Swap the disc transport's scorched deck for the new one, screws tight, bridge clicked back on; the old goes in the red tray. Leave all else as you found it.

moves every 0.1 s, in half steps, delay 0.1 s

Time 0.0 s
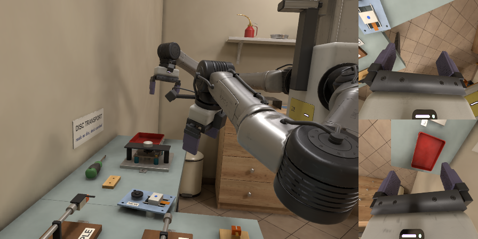C511 R486532532494599485407489465094e549515586 L516548420491595531556480580094e547530333

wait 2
R496502498500498502500
R492504497501498506500
R487506493499496510500
R483508490499492512500e500498500
R477512488502490516500e500496500
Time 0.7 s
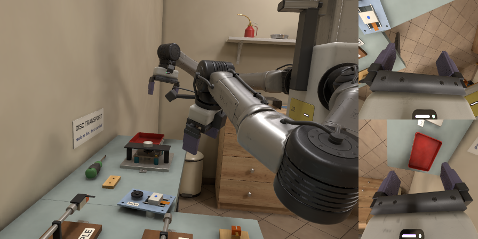C511 R484533531489598484409484462094e549516585 L516548420491595531556480580094e547530333

R472512487502488520500e500496500
R468514483501486524500e502494504
R464514482501482528500e502494504
R462514480503478532500e500500500
R459510476506474536500e502500502
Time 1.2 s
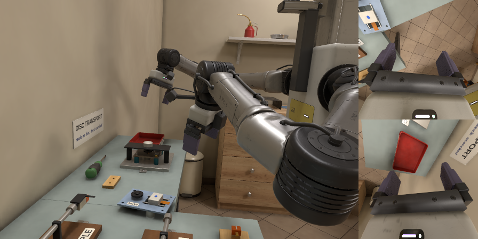C511 R475536527471594484420467450094e549515586 L516548420491595531556480580094e546531333

R459512472506472540500e500500500
R459512470509468541500e500498500
R460508468511464545500e500496500
R464506462513460547500e500496500
R469502457513456549500e502494504
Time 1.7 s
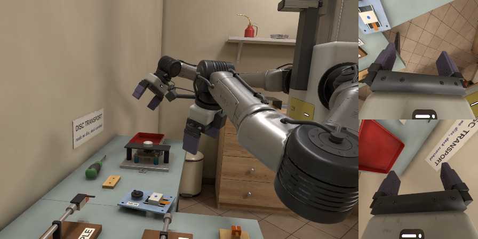C511 R465539519444580478455448428094e549514585 L516548420491595531557480580094e547530333

R475498452516450553500e502494504
R480494450520448556500e502502502
R486478447523446564500e502498502
R490458447528442575500e502498502
R495434450536440587500e507500507
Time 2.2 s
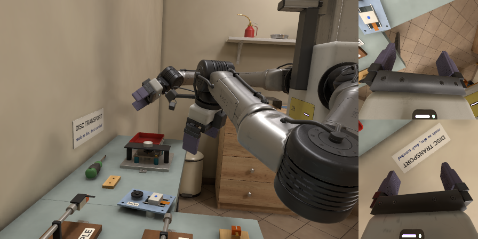C511 R459537506424550458521457412094e549513586 L515548420491595531557480580094e547530333

R503414453543444594500e507500507
R515410456545448598500e507502507
R528412459547450599500
R542424459549454599500
R552438460551456599500
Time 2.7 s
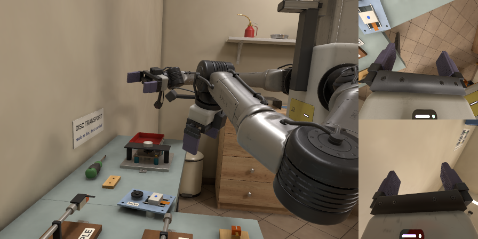C511 R462515494429506430567535435094e550513587 L516548420491595531556480580094e547531333

R562458461553456599500
R567474467555456597500
R567492472555458595500e504504504
R566510479554460593500e504508504
R561528487556460588500e504508504
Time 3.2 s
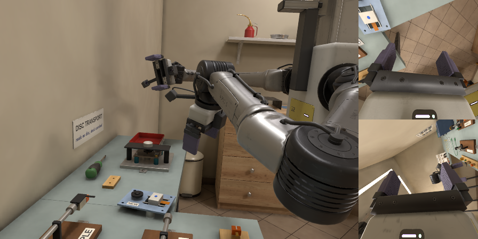C511 R479507485463498407518598490094e551513588 L516548420491595531557480580094e547531333

R554538496558460584500e502502502
R545548507557462578500e502502502
R536554516554462574500e502502502
R527556523554464569500e502500502
R517556530553466563500e502500502
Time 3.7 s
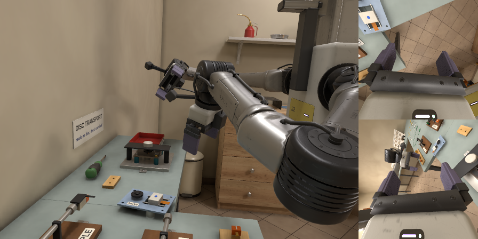C511 R492519486489531405444576531094e553514589 L516548420491595531556480580094e547530333

R510554537553466557500e502500502
R503552542550468551500e502500502
R497544545547472545500e502502502
R493540547547474539500e500500500
R491534547544478533500e500498500
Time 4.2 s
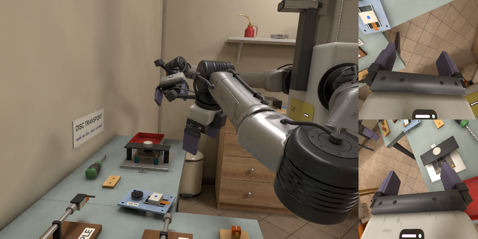C511 R493532497490566425409524533094e553514590 L516548420491595531556480580094e547530333

R489526545539480528500e500498500
R489522543535482524500e502498502
R490518539530486519500e502500502
R492514533526488515500e500500500
R491510527521492512500
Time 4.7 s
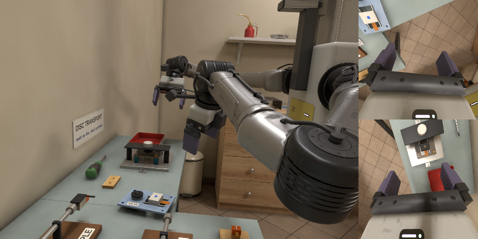C511 R490538508483584448402493520094e554514590 L516548420491595531557480580094e547530333

R492506523517494510500
R496504517513496507500e502502502
R499502508
hold
R500500500500500500500
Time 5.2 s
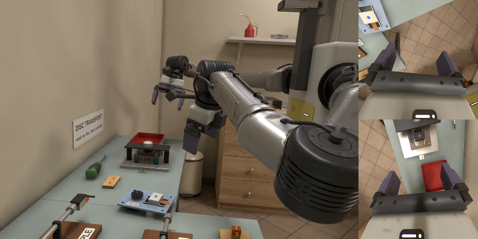C511 R489540513480588457402485514094e554514590 L516548420491595531557480580094e547530333

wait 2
B500501502
B500507513
B500516530
B500524545
B501528551
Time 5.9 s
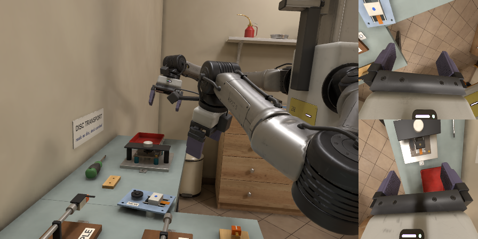C511 R486539502482588456402485508094e549514585 L518548411489595530552479583094e551530328

B502525546
B502516531
hold
hold
hold
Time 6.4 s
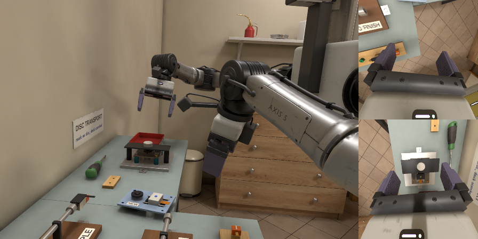C511 R481540476488588454401485497094e532514564 L523548389486595529542480588094e569530309

hold
hold
hold
hold
hold
